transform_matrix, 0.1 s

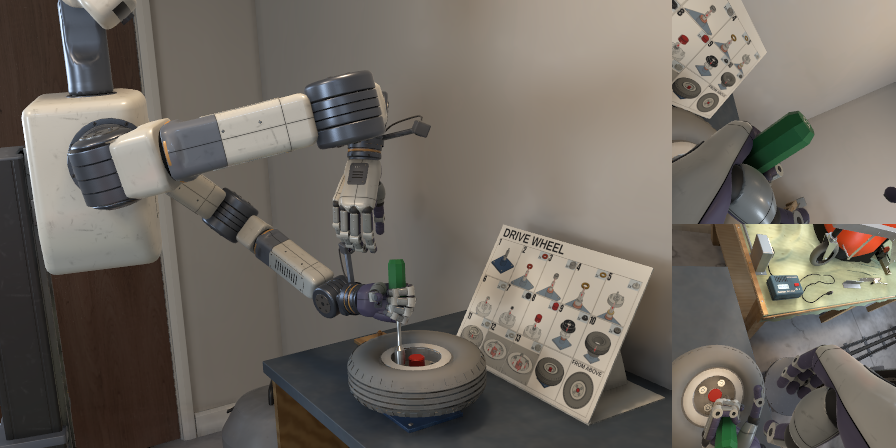R 499 -73 1191, 21 27 -94, -59 -73 -34, 39, tips 15 19 125, 21 73 126, 4 74 126, -12 75 121, -28 77 109. L 539 -86 1077, -18 -95 24, -98 20 9, 15, tips 15 -7 124, 20 -37 70, 6 -36 69, -9 -34 62, -17 -28 76. Base. Camera 85 -1429 1562, 24 94 -24, 96 -26 -6
right matrix: 0.781 -0.588 0.212 0.499 -0.625 -0.734 0.267 -0.073 -0.001 -0.341 -0.940 1.191; gripper: 0.039; thumb: 0.015 0.019 0.125; index: 0.021 0.073 0.126; middle: 0.004 0.074 0.126; ring: -0.012 0.075 0.121; little: -0.028 0.077 0.109
left matrix: 0.134 -0.975 -0.176 0.539 0.219 0.203 -0.954 -0.086 0.967 0.089 0.241 1.077; gripper: 0.015; thumb: 0.015 -0.007 0.124; index: 0.020 -0.037 0.070; middle: 0.006 -0.036 0.069; ring: -0.009 -0.034 0.062; little: -0.017 -0.028 0.076
base: 0.000 0.000 0.000

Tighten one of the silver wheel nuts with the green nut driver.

right matrix: 0.781 -0.587 0.213 0.500 -0.625 -0.734 0.267 -0.073 -0.001 -0.341 -0.940 1.190; thumb: 0.015 0.019 0.124
left matrix: 0.098 -0.978 -0.183 0.532 0.100 0.192 -0.976 -0.103 0.990 0.078 0.116 1.071; gripper: 0.016; index: 0.020 -0.038 0.067; middle: 0.006 -0.039 0.063; ring: -0.008 -0.039 0.059; little: -0.015 -0.028 0.076
